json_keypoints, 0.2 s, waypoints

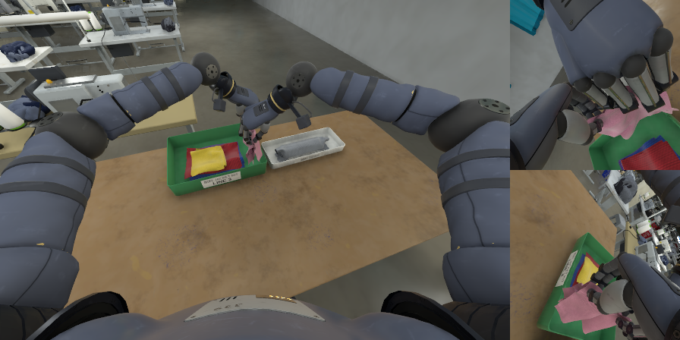R 540 3 244, 22 7 -97, -20 98 2, 0, tips 16 44 122, 21 59 125, 4 57 125, -13 54 122, -27 55 109. L 640 23 243, 22 3 -97, -20 98 -2, 0, tips 16 -44 122, 21 -58 125, 5 -59 125, -13 -55 122, -27 -58 109. Base. Head 0 52. Camera 125 0 618, 61 0 -79, 0 -100 0
{"right": {"points": [514.1, -5.1, 360.6, 542.0, -7.1, 243.5, 538.1, 12.5, 244.0], "thumb": [16.3, 43.9, 121.9], "index": [21.4, 58.8, 125.2], "middle": [4.1, 57.0, 124.6], "ring": [-12.5, 54.0, 121.9], "little": [-27.0, 55.5, 108.9]}, "left": {"points": [613.5, 20.3, 360.4, 638.2, 33.4, 243.3, 642.3, 13.5, 243.7], "thumb": [16.3, -43.6, 121.6], "index": [21.2, -58.3, 124.7], "middle": [4.6, -59.5, 124.5], "ring": [-12.8, -54.7, 121.7], "little": [-27.1, -57.7, 109.5]}, "base": [0.0, 0.0, 0.000], "head": [-0.002, 0.909]}

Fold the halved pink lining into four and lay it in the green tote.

{"right": {"points": [531.1, 22.8, 360.9, 559.8, 21.2, 243.9, 555.8, 40.8, 244.4], "thumb": [16.9, 56.0, 116.9], "index": [20.6, 47.9, 121.2], "middle": [4.5, 53.6, 123.3], "ring": [-12.1, 53.1, 121.4], "little": [-27.1, 55.4, 108.9]}, "left": {"points": [630.7, 49.1, 360.2, 655.8, 62.4, 243.2, 659.9, 42.8, 243.6], "thumb": [17.1, -54.1, 117.2], "index": [20.6, -49.4, 121.6], "middle": [4.2, -56.3, 123.1], "ring": [-12.8, -55.1, 121.7], "little": [-27.2, -58.2, 109.5]}, "base": [0.0, 0.0, -0.001]}
